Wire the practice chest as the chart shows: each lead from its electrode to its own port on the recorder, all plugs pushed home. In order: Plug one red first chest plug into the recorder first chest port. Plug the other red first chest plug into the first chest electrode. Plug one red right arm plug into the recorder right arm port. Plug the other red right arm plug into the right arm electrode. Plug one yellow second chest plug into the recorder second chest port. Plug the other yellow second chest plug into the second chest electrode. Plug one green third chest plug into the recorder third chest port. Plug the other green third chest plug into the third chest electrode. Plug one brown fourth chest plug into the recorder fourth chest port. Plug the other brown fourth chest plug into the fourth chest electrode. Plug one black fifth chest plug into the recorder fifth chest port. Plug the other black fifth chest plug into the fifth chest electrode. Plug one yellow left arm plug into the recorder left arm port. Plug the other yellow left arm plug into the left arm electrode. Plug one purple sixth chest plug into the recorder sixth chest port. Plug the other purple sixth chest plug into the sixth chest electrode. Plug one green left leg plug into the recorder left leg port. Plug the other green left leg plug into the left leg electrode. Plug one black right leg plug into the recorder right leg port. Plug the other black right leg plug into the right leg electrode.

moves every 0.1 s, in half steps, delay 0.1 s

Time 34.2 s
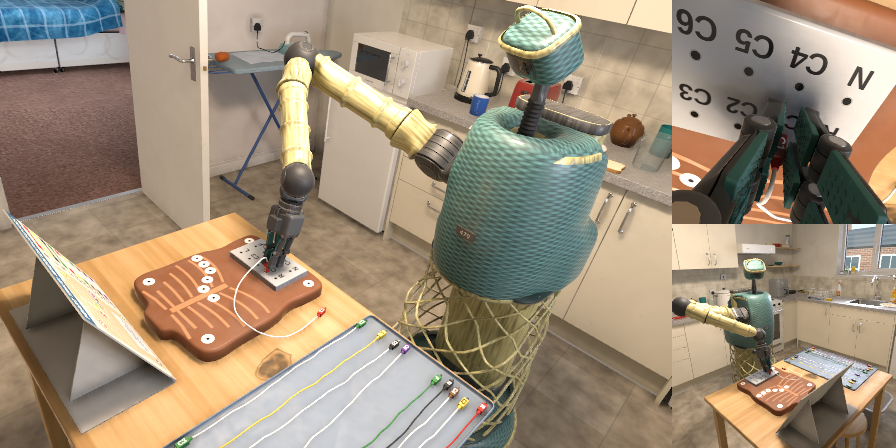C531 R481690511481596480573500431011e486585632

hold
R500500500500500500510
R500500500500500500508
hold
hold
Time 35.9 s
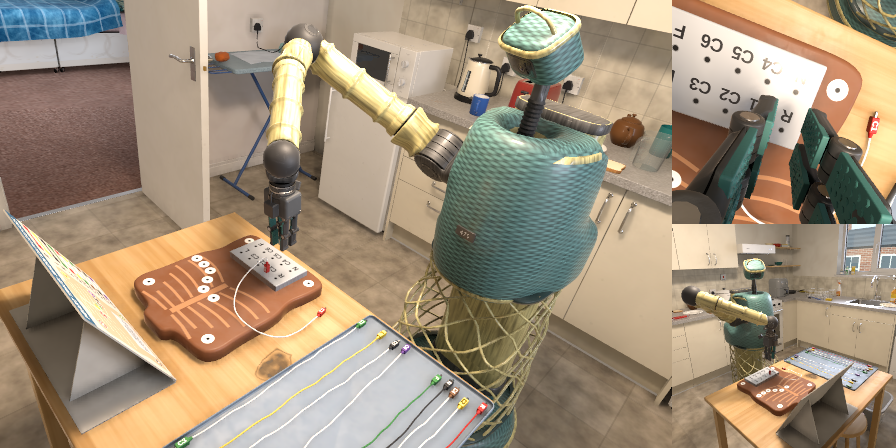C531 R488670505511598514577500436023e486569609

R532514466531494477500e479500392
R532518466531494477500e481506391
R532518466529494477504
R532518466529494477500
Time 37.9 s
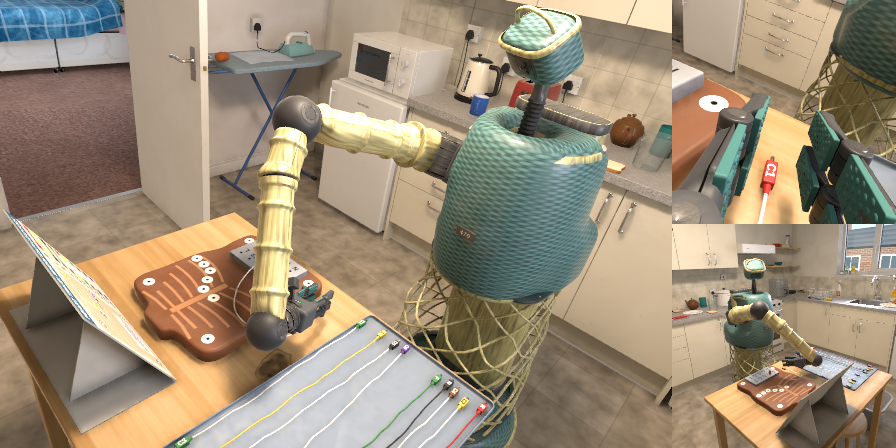C531 R513693479549527583586500449034e489595519

R502510499500500500495
R502522501500502500487
R502532501500504500500
R502534501500504500500
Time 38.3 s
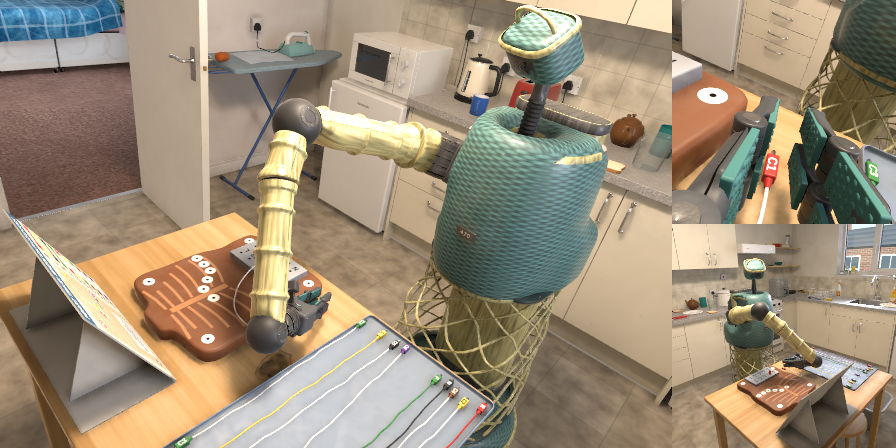C531 R513698479550527582585500448021e489598518

R505532503
R505528503
R502518501
R501512502
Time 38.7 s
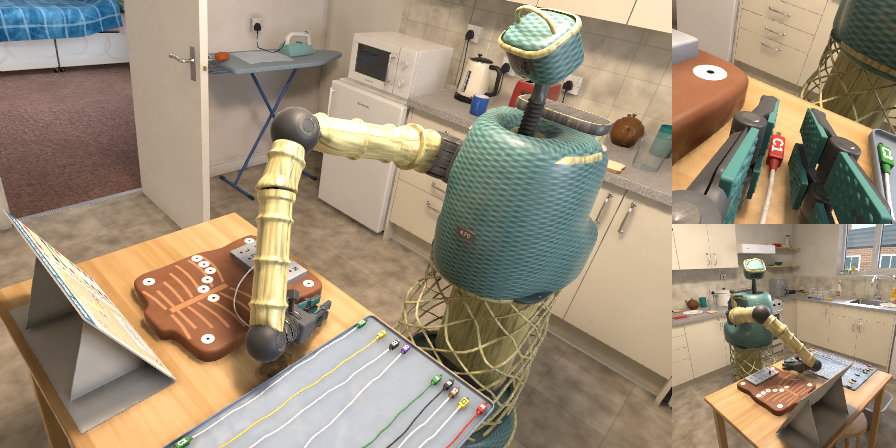C531 R514703479551527582585500447021e489601516

hold
R501504502500500500490
R501504502500500500490
R500504500498500501481
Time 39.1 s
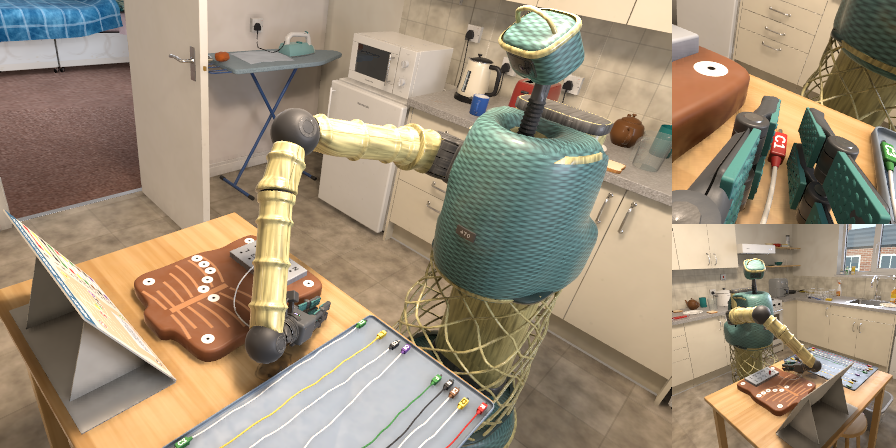C531 R514704480551527582585500448012e489602516

R502504499
hold
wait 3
R502494499
R502480501495502504500e495480518
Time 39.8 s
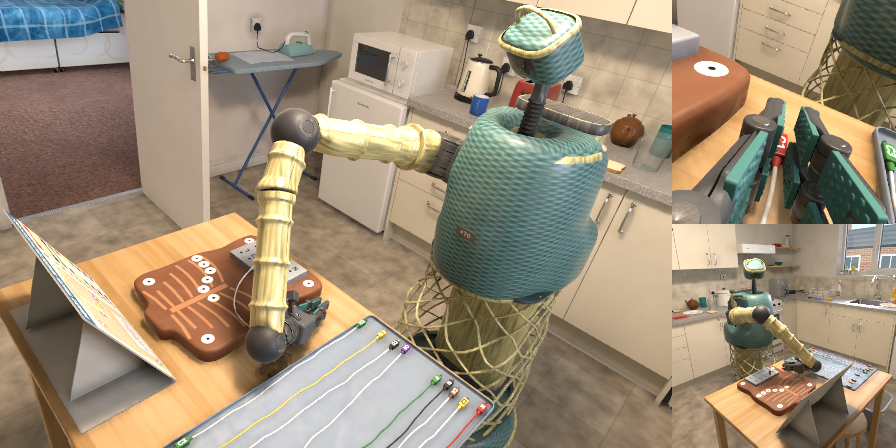C531 R514704480550527582585500448011e489601516

R497452503488502508500e495450535
R490430503482504511500e499422548
R484414503477504515500e501406562
R478406502472504519500e504398578
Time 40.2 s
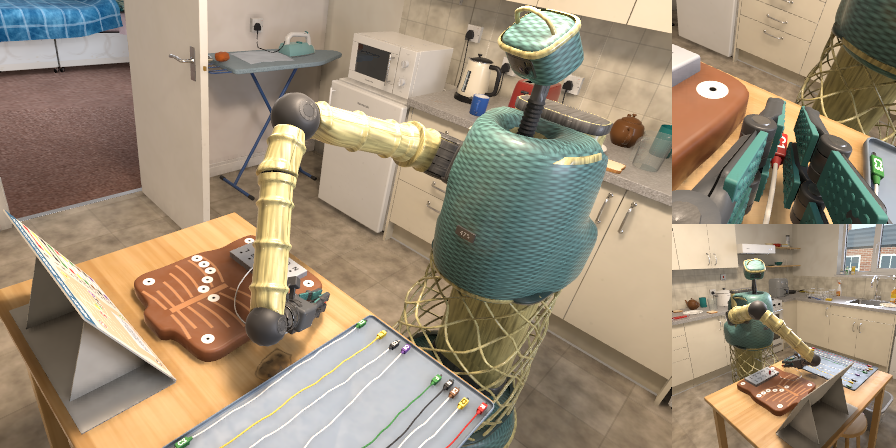C531 R512693480550539578584500446011e488586526

R474400505469504522500e509398587
R473400506469506522500
R470404505469506522500
R464414504469506522500
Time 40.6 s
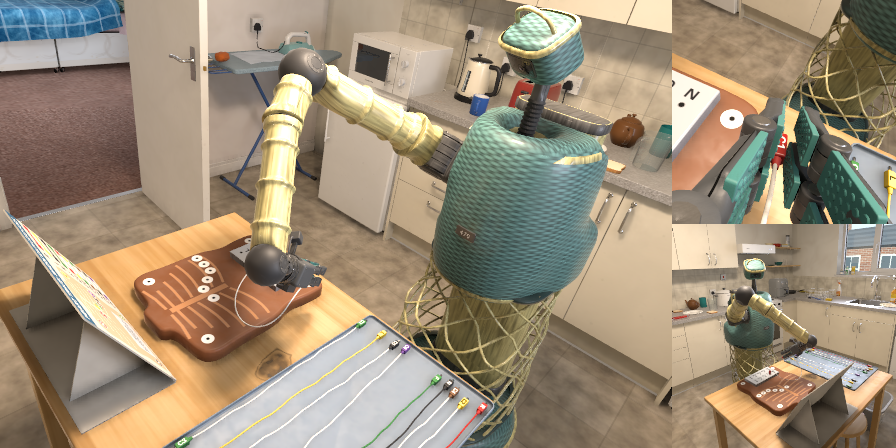C531 R506669481543566562582500443011e491565546

R451434504469504522500e513444588
R438456503469504523500e504466580
R425480501471504523500
R418492499471506523500
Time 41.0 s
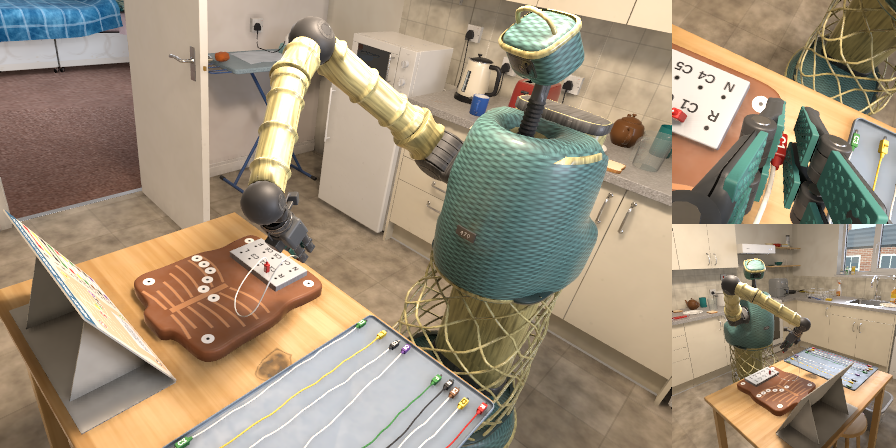C531 R495659482534582545580500440011e493556563

R416496499469506523500
R415496502468504526500e495496568
R413498502470504527500e494500566
R415502500470506527500
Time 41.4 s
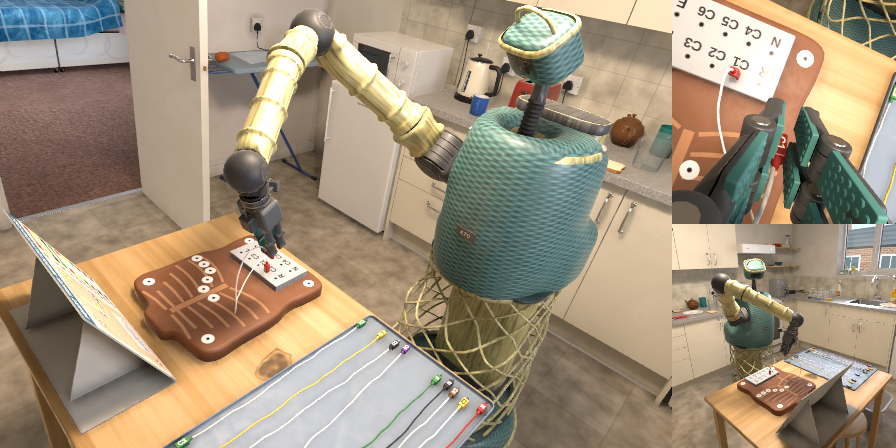C531 R477657482520595524578500437011e492555577

R420510498470506525500
R427518500470504525500
R436540502470504527500
R445558504470506527500e492518544
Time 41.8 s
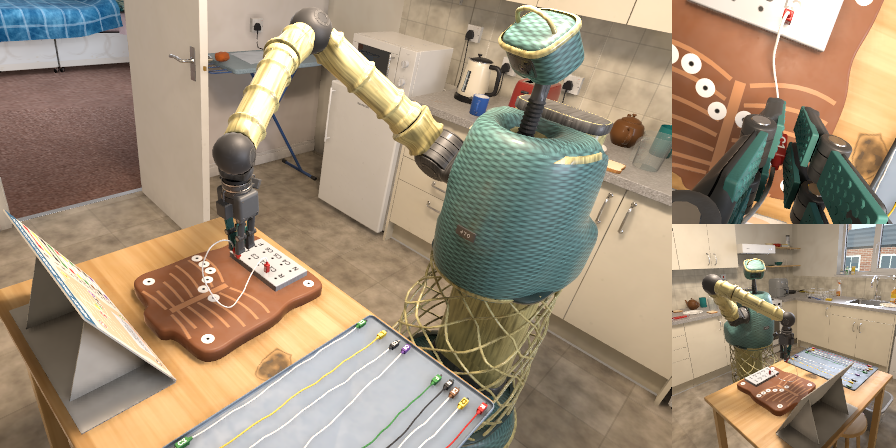C531 R460660482502600502575500434011e491556588

R457570502474506526500e490520536
R465570502476504524500
R475556501480502518500
R484538503487502512500
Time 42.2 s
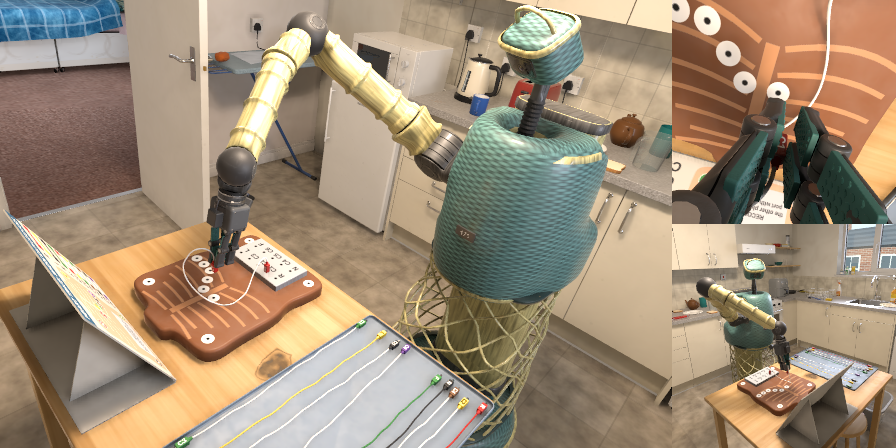C531 R450676482483597482573500432011e489560593

R494518502493502506500
hold
hold
hold
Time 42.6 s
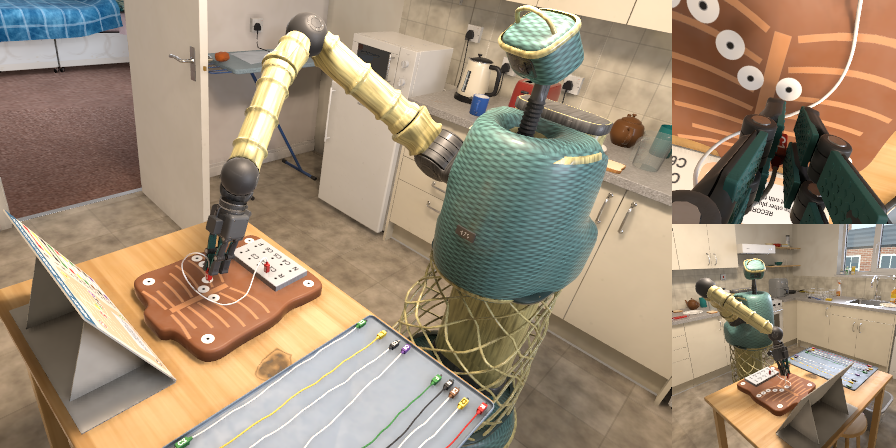C531 R449678483480596479572500431011e489560593

R503514503
R506528505
R509542508e493510490
R511548509e490512488
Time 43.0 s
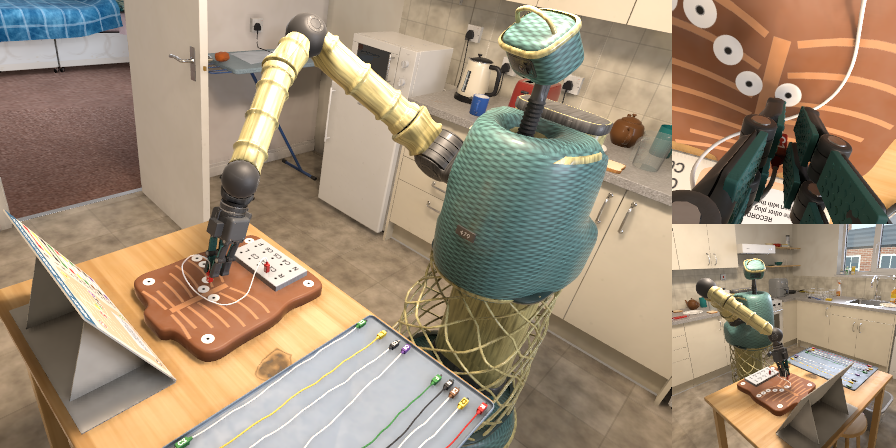C531 R450683484481596479572500431011e488561592

R509546508e490512488
R505534503e492510488
R502528501e495510489
R502526499e494510487
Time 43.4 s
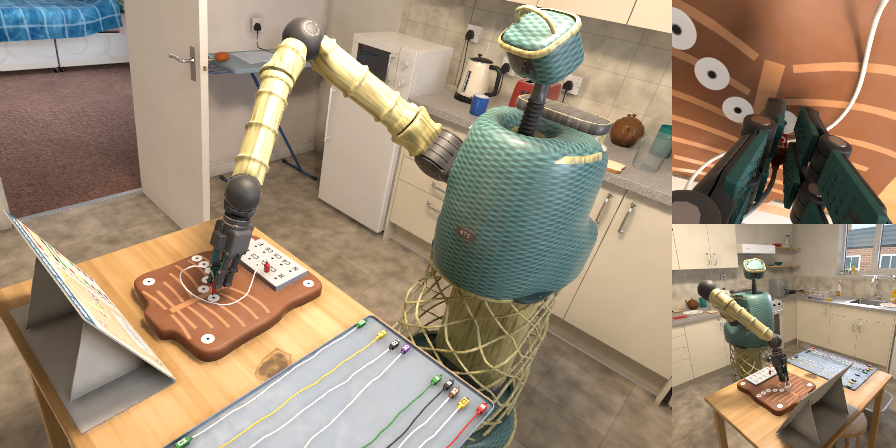C531 R451691485481596479572500431011e486563589

R500526500e492510488
R500528500e492510488
R500534500502500499500e492514486
R500536500
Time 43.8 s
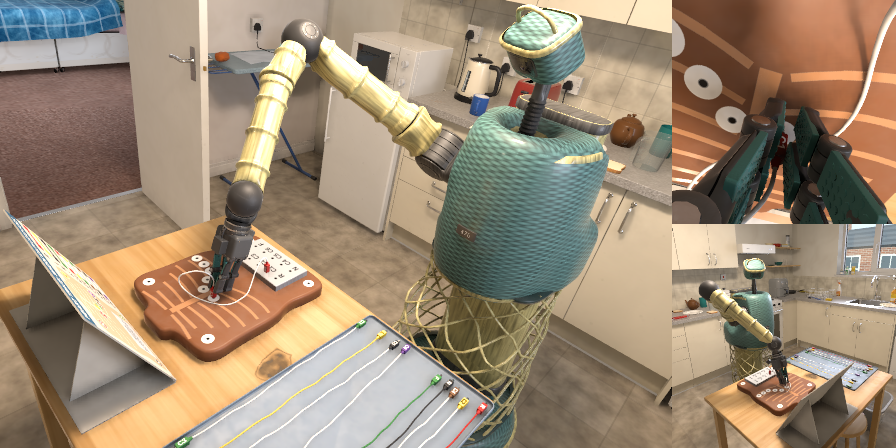C531 R451694485479595478572500431011e486564588

R500522500
R500514500
R500508500
R500502500
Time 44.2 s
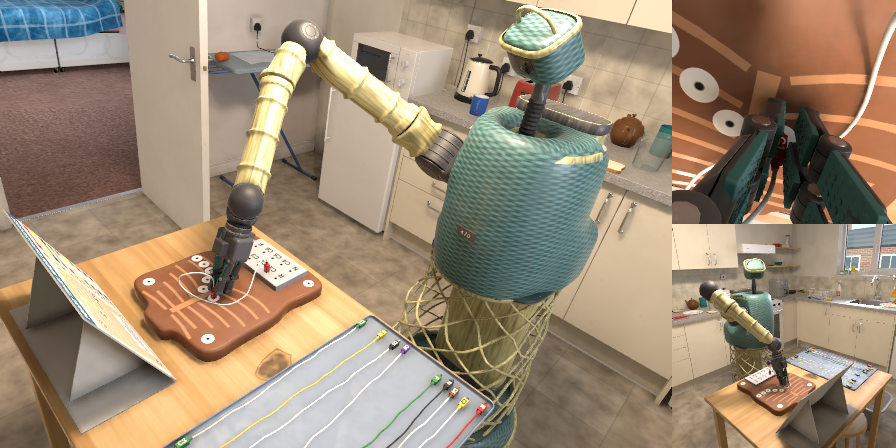C531 R451695485479595478572500431011e486564587

R500500500
hold
hold
R500500500502500499510
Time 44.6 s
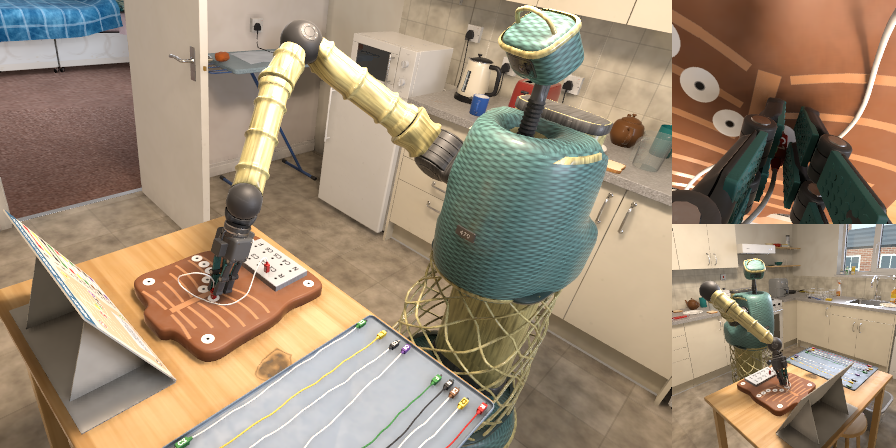C531 R451695485480596479572500431011e486564587

R500500500502500499508
hold
hold
R502494499
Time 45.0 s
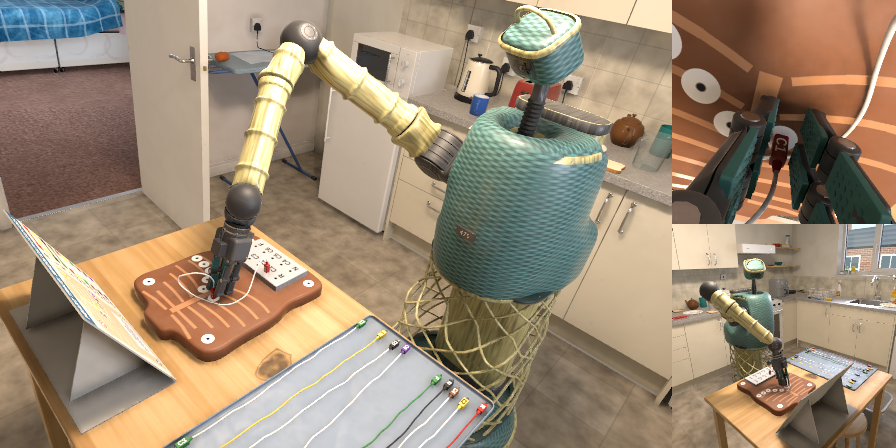C531 R451695485480596480572501431021e486564587

R502484501
R506462500501500498500
R510438499503500495500e512484528
R517424495508500493500e513482523
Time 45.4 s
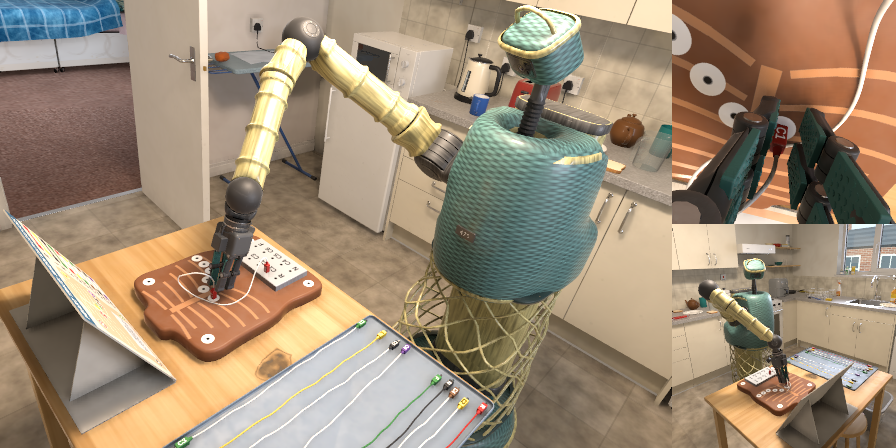C531 R452685485482597481572500431019e487562591

R524416491513500488500e515478508
R540424480516500485500e515476487
R558444471518500482500e513478465
R574470462518500482500e509482443
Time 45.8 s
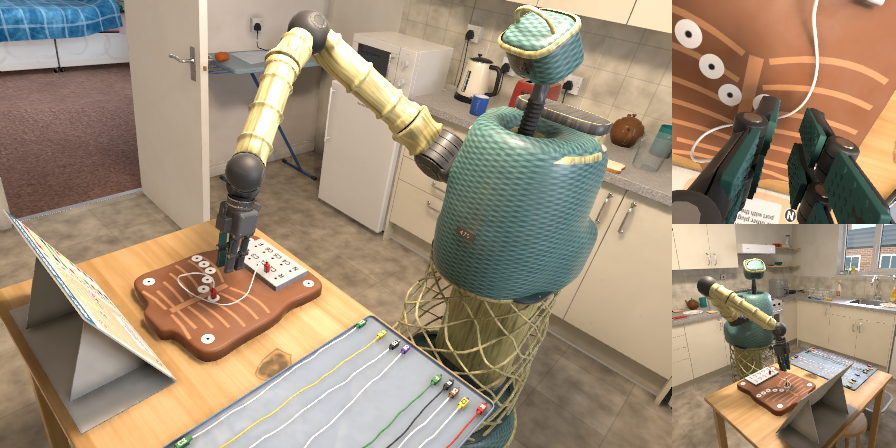C531 R460672481491599491572500431019e491557589

R587492456520500482500e506488427
R594504452520500482503e504494420
R598506451520500482500e505498417
R597506453518500482504e505502417
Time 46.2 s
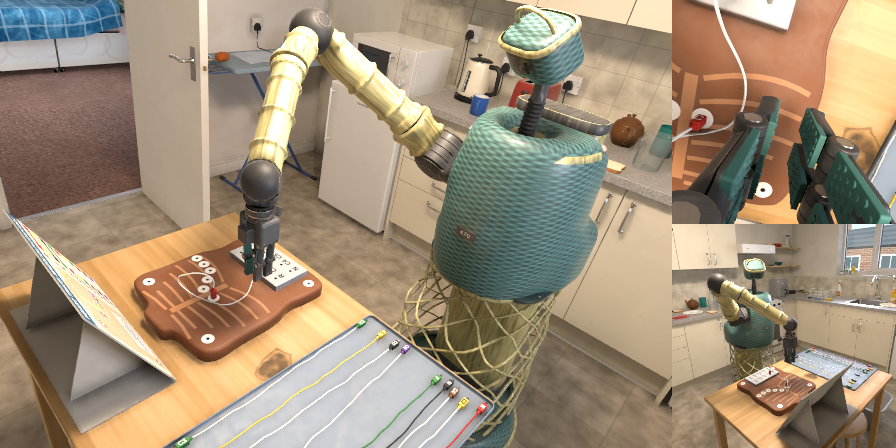C531 R480671472504600505572501431022e492554572

R597508453518500482500e507506417
R596508451517500480500e507512417
R596508451519500480500e507516417
R594508452518500482500e509518416
